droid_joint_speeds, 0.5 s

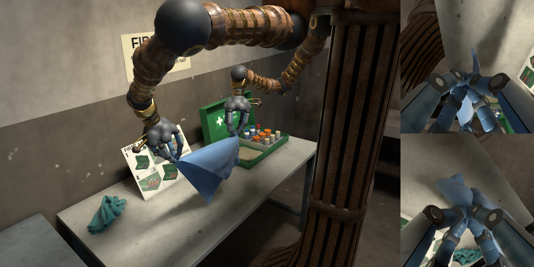R joints 44 41 -102 132 49 -100 -2, 373 45 1146, -7 24 -97, 7 97 23, 5, tips 0 -12 180, 9 -2 181, 0 13 179, -14 1 178. L joints 89 97 -121 119 107 -56 -124, 423 445 1181, -10 -37 -93, 76 58 -31, 0, tips 0 9 180, 11 2 181, 0 -10 179, -10 -1 178. Torso joints 649. Base. Camera -231 1122 1678, 56 -73 -40, -81 -59 -5

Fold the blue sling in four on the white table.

[-0.02, 0.18, 0.10, 0.12, 0.27, 0.03, 0.07, 1.00, 0.000, 0.000, 0.000, 0.000, 0.000, 0.000, 0.000, 0.000, 0.000, 0.000, 0.000, 0.000, 0.01, 0.03, 0.01, 0.03, 0.03, -0.03, 0.02, 1.00, 0.000, 0.000, 0.000, 0.000, 0.000, 0.000, 0.000, 0.000, 0.000, 0.000, 0.000, 0.000, -0.001, 0.000, 0.000, 0.000]
